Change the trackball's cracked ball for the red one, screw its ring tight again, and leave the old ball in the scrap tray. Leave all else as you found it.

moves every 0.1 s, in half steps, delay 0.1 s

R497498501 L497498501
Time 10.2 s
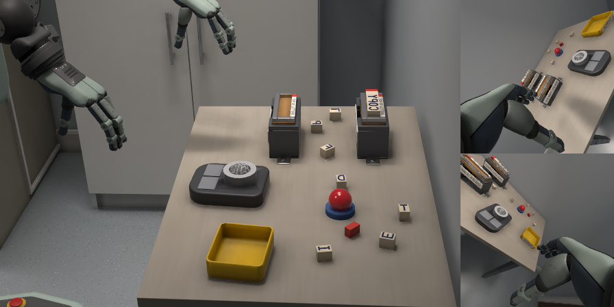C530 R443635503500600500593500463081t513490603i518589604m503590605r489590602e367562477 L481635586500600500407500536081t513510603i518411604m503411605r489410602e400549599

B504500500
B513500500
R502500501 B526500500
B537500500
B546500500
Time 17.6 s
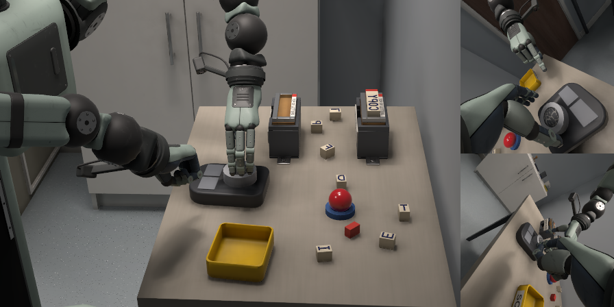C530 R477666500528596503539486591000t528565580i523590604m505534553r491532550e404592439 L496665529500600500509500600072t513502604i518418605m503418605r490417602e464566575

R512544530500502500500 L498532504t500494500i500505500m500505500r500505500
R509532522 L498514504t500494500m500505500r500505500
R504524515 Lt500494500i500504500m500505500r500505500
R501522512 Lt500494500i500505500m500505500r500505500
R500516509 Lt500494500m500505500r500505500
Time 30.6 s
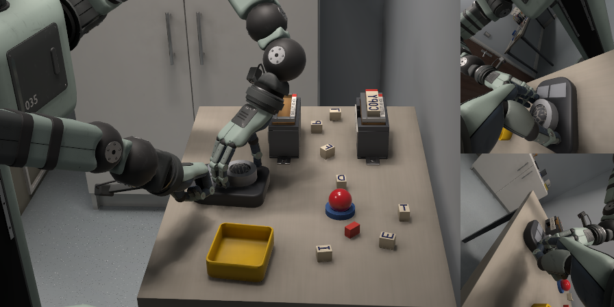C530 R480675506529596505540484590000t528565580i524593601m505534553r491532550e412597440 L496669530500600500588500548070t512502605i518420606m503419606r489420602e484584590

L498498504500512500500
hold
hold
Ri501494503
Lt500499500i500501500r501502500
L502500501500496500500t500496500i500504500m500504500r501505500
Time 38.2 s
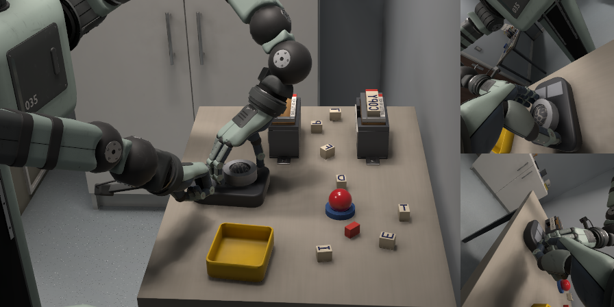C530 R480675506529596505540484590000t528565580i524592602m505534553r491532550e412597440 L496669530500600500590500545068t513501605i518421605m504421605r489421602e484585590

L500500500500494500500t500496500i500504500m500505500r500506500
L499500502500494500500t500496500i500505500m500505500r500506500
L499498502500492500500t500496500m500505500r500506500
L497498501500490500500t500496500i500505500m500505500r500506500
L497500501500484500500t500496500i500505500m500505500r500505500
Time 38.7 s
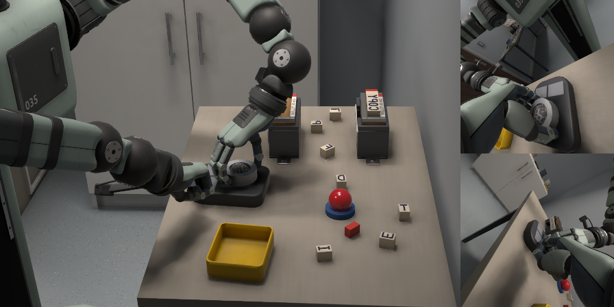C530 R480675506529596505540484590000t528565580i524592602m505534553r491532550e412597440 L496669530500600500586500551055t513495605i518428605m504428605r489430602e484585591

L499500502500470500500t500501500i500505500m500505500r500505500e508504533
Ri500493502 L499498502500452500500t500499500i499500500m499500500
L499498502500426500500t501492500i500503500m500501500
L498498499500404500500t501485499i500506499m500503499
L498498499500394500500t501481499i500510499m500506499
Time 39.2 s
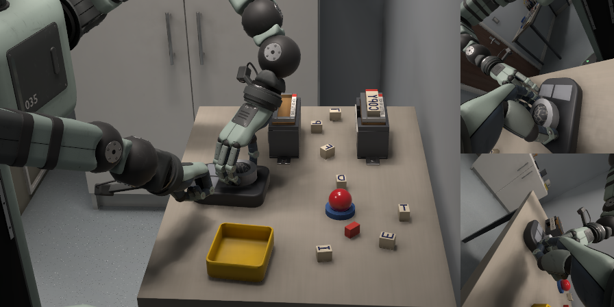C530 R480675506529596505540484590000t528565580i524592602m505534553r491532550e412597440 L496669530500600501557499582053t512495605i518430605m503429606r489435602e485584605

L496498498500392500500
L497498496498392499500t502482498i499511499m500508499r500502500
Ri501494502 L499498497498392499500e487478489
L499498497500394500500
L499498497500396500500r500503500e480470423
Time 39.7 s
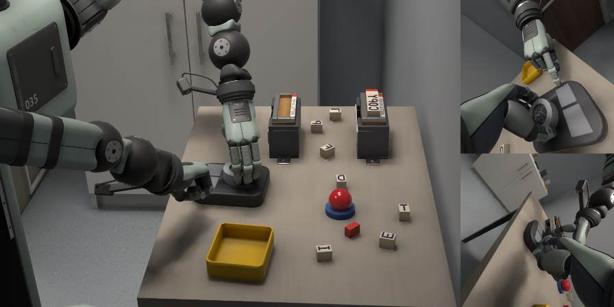C530 R480675506529596505540484590000t528565580i524592602m505534553r491532550e412597440 L496669529500600500464500593051t512493604i518430605m503429606r489435602e481578607

L499498497501398498500
L501500498500400500500e464474379
L501500498502398501500
Ri501493503 L501500498502394501500
L501500498501402498500
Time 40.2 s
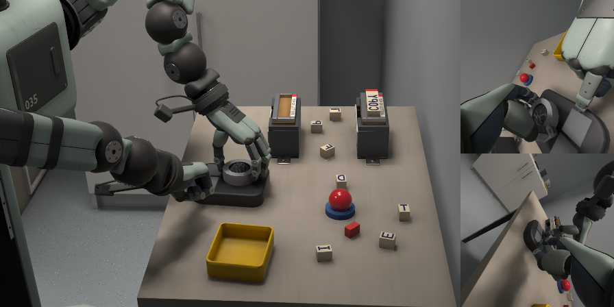C530 R480675506529596505540484590000t528565580i524593602m505534553r491532550e412597441 L497669528500600500402500518051t513493604i517430605m503430606r489436602e472573578

L500500500501416498500
Ri501494502 L499500502500440500500
L499500502502464501500
Ri501495502 L498500499502482501500
Ri501495502
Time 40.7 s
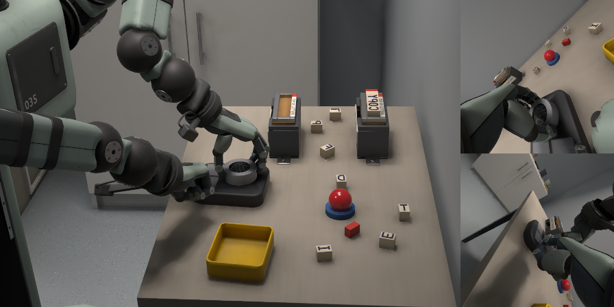C530 R480675506529596505540484590000t528565580i524593602m505534553r491532550e412597441 L497668528501600500405501470051t513493604i517430605m503430606r489436602e467576565

hold
hold
Ri501494502
hold
Ri501494501
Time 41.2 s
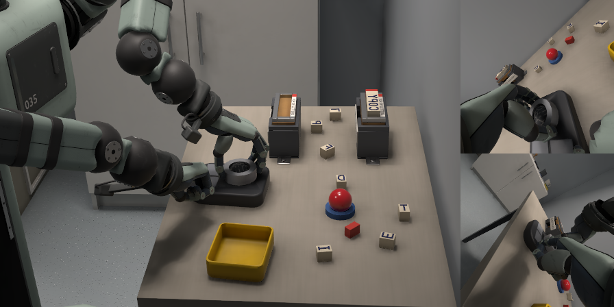C530 R480675506529596505540484590000t528565580i524593602m505534553r491532550e412597440 L497668528501600500405501470051t512493604i517430605m503430606r489436602e467576565

hold
hold
R496498496i501493501 L497492501
R492482489i501493502 L497480501
R486462478i501493502e468484493 L497470501t500482498r501503499
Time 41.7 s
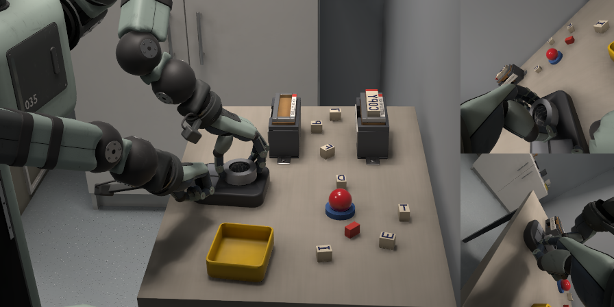C530 R479674505528596504540485590000t528565580i525588603m505534553r491532550e411596440 L497667528500600500405500470050t513493604i517431605m503430606r489436602e466575566

R479448465i499500500e449484486 L496468503e481478506
R478450463i499504499 L498476504e483480503
R482462469i499505499
R491478482i500504499
Ri500503499
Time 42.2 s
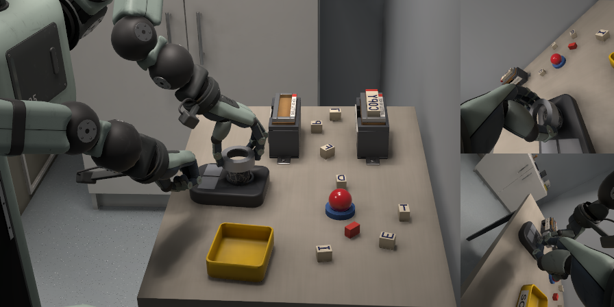C530 R475664497528596503540486591000t528565580i524590602m505534553r491532550e399593437 L497662528500600500405501470050t513493604i518431605m503430606r489436602e463571567

R499498502 Lt498482498r500502500
Ri500501500
hold
hold
hold
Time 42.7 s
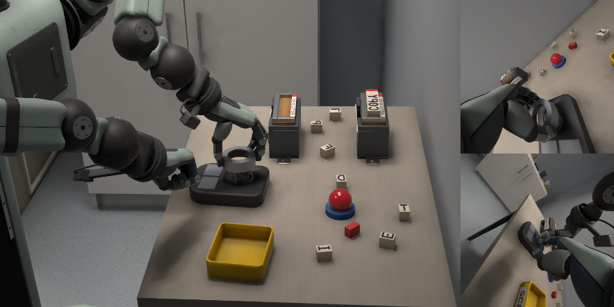C530 R475664496528596503540486591000t528565580i524592602m505534553r491532550e399592437 L497662528500600500405500470050t512493604i518431605m503430606r489436602e464571567

Rt500494508i499499501m500499505r500499501
Rt497472522i496498501m500502523r500497513
Rt492447526i494497502m499525546r499509540
Rt489437518m499545546r498543551
Rt487447504i497498501m499553529r498558539
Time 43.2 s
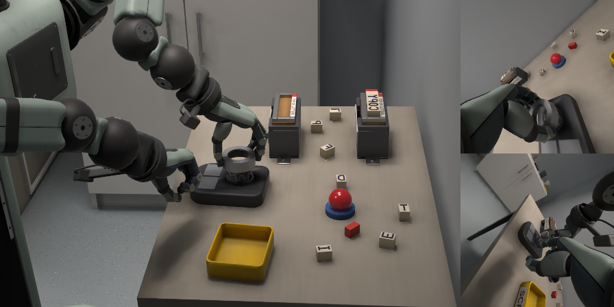C530 R475664496527596503540486591051t520512607i519590604m504561602r490549597e399592437 L497662528500600500405500470050t512493604i518431605m503430606r489436602e464571567

Rt491467497m500538509r499547516
Rm500520500r500523500
Rr500511498
hold
hold
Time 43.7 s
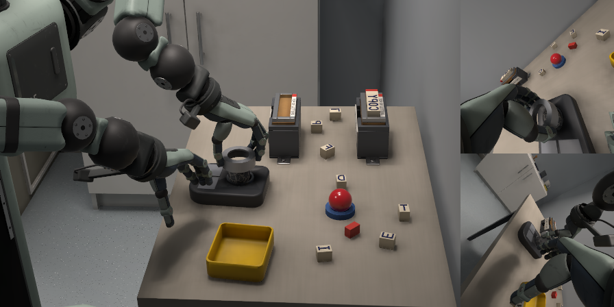C530 R475664496527596503540486591081t513490603i518589604m504590605r489588602e399592437 L497662528500600500405500470050t512493604i518431605m503430606r489436602e464571567

R512496517497498510500t500502500i500494501m500498500r500497500 L497486521
R525492535497498521500t500505501i500490501m500494500r500493500 L495476542
R535490551497498525500t500508501m500491500r500490500 L493482577t501482498m501507498e491462554
R541492561497498523500t500508501i500494500m500489500r500489500 L491494605e493460568
R546496570497498519500t500507500i500495500m500495500r500495500 L487496616
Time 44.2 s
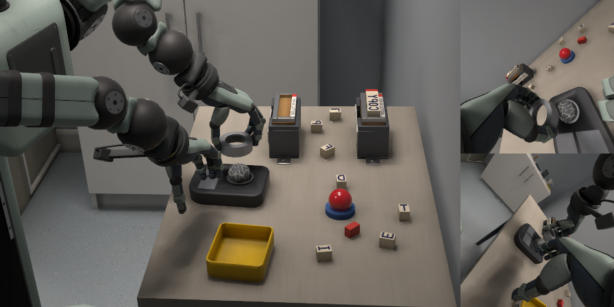C530 R482662506512599501540494592071t513497604i518579605m504581605r490580602e414587446 L495659542500600500405500470050t512494604i518431605m503430605r489436602e462564578

R550498574498498513500t499506500m500495500r500496500 L486498609
R553498578499498511500t499505500m500496500r500498500 L490500589
R551498577499500511500t500505500i500496500m500497500 L492500561
R541498562498500508500t500502500i500499500m500499500 L496498531
R529500545499500506500m500499500
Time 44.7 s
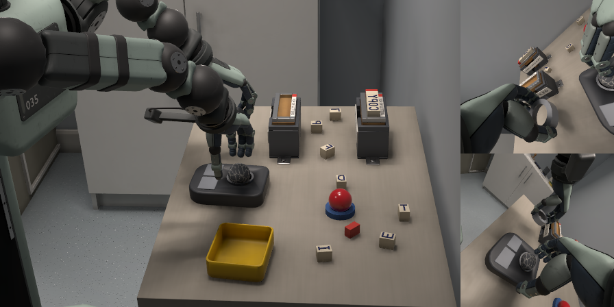C530 R495662526501600500539500592058t513504604i518574605m504576605r490575602e433586464 L493659562500600500405500470050t512494604i518431605m503430605r489436602e463560593

R515500523e523512520
hold
R498498499
hold
hold
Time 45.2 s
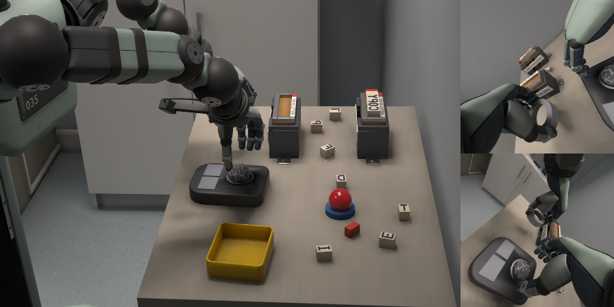C530 R496662528500600500539500592058t513504604i518574605m504575605r490575602e435587466 L493659562500600500405500470050t512494604i518431605m503430605r489436602e463560593

hold
R498498499
L496500498
R498500499
R498500499
hold
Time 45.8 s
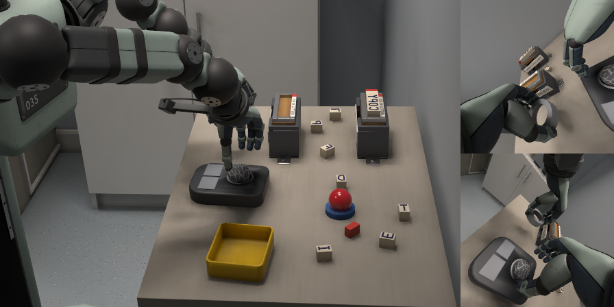C530 R496662528500600500539500592058t513504604i518574605m504575605r490575602e435587466 L493659562500600500405500470050t512494604i518431605m503430605r489436602e463560592

L499498502
R499508502t500504500i500496500m500497500r500496500
R502526505t500505500i500494500m500495500r500495500
R504538506t500505500r500495500
R503540504501500498500t500505500i500495500m500495500r500495500
R501530503t500505500i500495500m500495500r500495500
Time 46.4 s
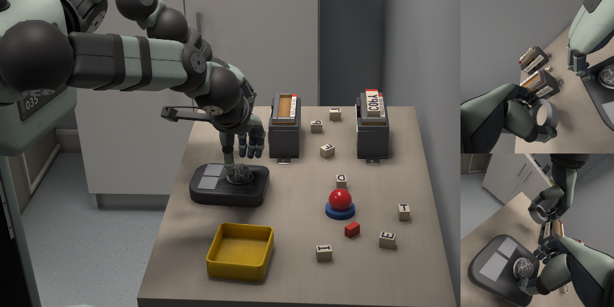C530 R497669529500600500539500592048t513509604i518568605m504570605r490570602e438590467 L493659562500600500405500470050t512494604i518431605m503430605r489436602e463560592

Rt500505500i500495500m500495500r500495500
R497502501t500504500i500495500m500495500r500495500
Rt500504500i500495500m500495500r500495500
Rt500504500i500495500m500495500r500495500
Rt500499500i500501500m500495500r500495500
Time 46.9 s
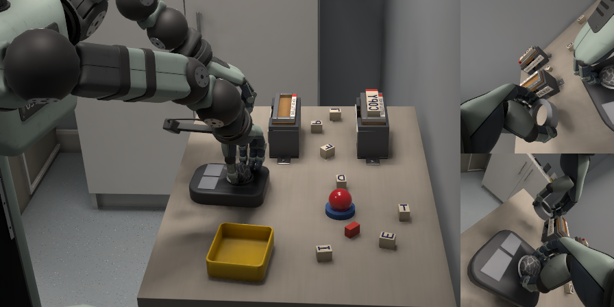C530 R497671529501600500539500592036t513514605i518562605m504562605r490562602e438591467 L493659562500600500405500470050t512494604i518431605m503430605r489436602e463560592

Ri500501500m500495500r500495500
Rt500503500i500498500m500499500r500495500
Rt501509499i500494499m500498499
hold
Rt501509499i499494499m500497499
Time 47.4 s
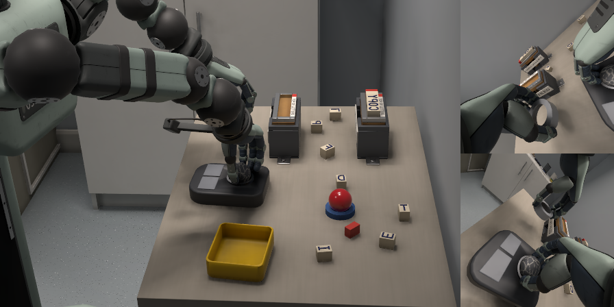C530 R497671529501600500539500592034t513515605i518562605m504561605r490556602e438591467 L493659562500600500405500470050t512494604i518431605m503430605r489436602e463560592

Rt501509499
Rt501510498i499492499m500495499r500499500
R498488499
R496470498t500510498
R497450487t500511498m500497499
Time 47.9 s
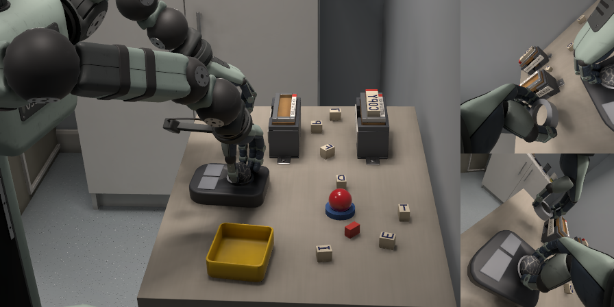C530 R497670529500600500539500592033t513516604i517561606m504560605r490555602e437590467 L493659562500600500405500470050t512494604i518431605m503430605r489436602e463560592

R497440465i500492498
R497448438t501512498
R495472415
R496492404e469506460
R498498401t501513498m500497499e472512462
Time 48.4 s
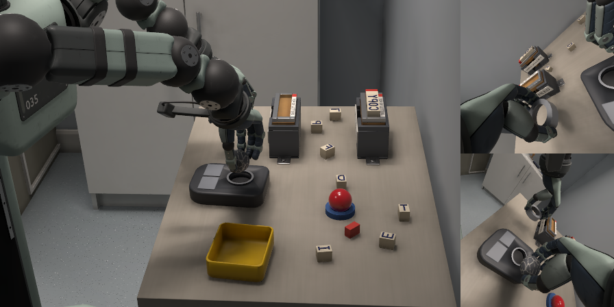C530 R497659511501600500539500592033t512516604i518561605m503560605r490555602e429585459 L493659562500600500405500470050t512494604i518431605m503430605r489436602e463560592

R497498403i500491498
R494498403
R495500406t501513497
R498504410500500500500t501514497 Lt502481498m501506499r500503499
R499512430
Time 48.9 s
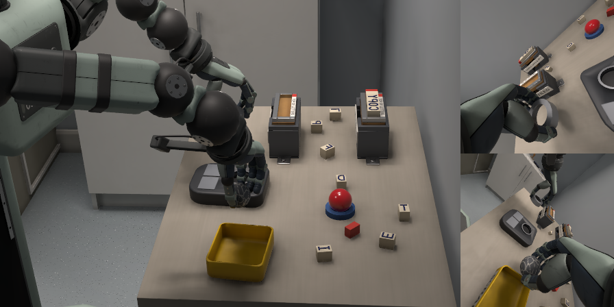C530 R497659488501600500539500592032t512516604i518561605m503560605r490555602e422587452 L493659562500600500405500470050t512494604i518431605m503430605r489436602e463560592

R498524463
R498524490
R499512502
R499502502
hold
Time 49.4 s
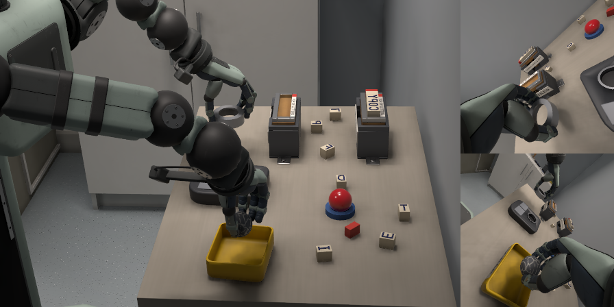C530 R497664480500600500539500592032t512516604i518561605m503560605r490555602e423589451 L493659562500600500405500470050t513494604i518431605m504430605r489437601e463560592

Lt499481498
hold
hold
R497496505
hold
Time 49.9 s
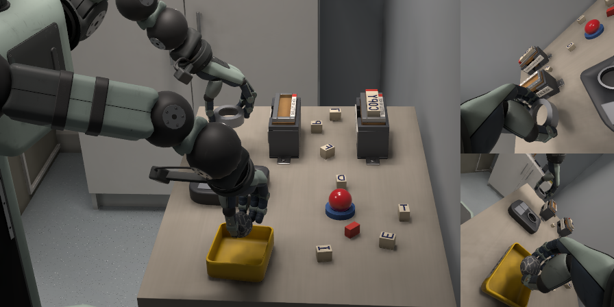C530 R497664481500600500539500592032t512516604i518561605m503560605r490555602e423589451 L493659562500600500405500470050t512494604i518431605m504430605r489436601e463560592

R498498504
Rt503514497i499490498
hold
R497500501
R496512500
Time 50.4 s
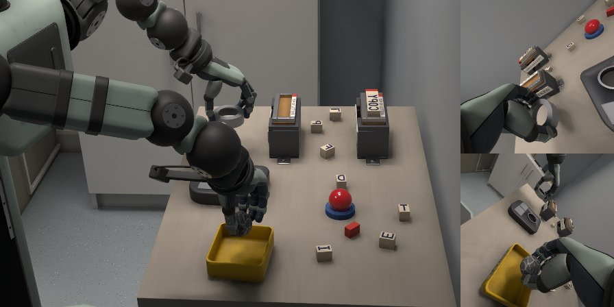C530 R497664481500600500539500592032t513516604i518561605m503560605r490555602e423589451 L493659562500600500405500470050t512494604i518431605m504430605r489436601e463560592

R494524499
R494534499
R496534500
R496532503t500514497
R498526504
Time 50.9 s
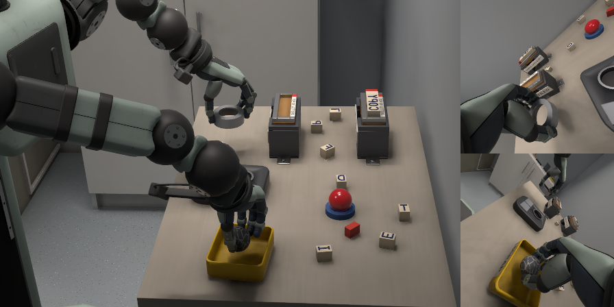C530 R496672480500600500539500592032t513516604i518561605m503560605r490555602e424593450 L493659562500600500405500470050t512494604i518431605m504430605r489436601e463560592

R499514502
hold
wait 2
R497498501500502500500t501507499i500495499m500498500
R499498502500504500500t501500500i500499500m500499500
R499498502500502500500t500499500i500501500m500501500r500501500
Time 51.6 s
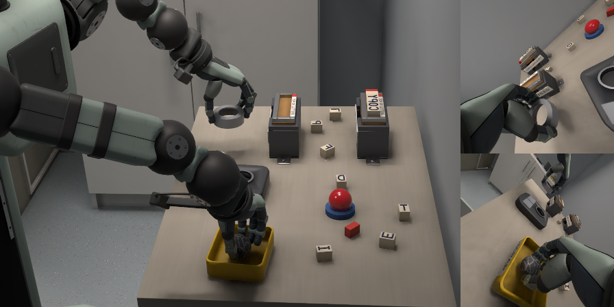C530 R496674480500600500540500592033t512516604i518562605m503560605r490555602e424594449 L493659562500600500405500470050t512494604i518431605m504430605r489436601e463560592

R499494502500498500500
R499472502t499500500i500501500m500502500r500502500
R504448506500502500500t500499500i500501500m500502500r500502500
R522434520500512500500t500496500i500505500m500506500r500506500
R544438533499522502500t500493500i500508500m500509500r500512500e520486523
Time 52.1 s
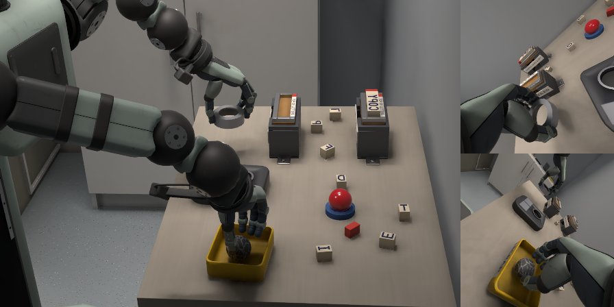C530 R498666482500600500543500590038t512514604i518564605m503563605r490558602e423590451 L493659562500600500405500470050t512494604i518431605m504430605r489436601e463560592

R568458547499530502500t500492500i500508500m500509500r500515500e538502532
R579484557500536500500
R583498559500540500500
R583498559498540499500
R581498558498538499500
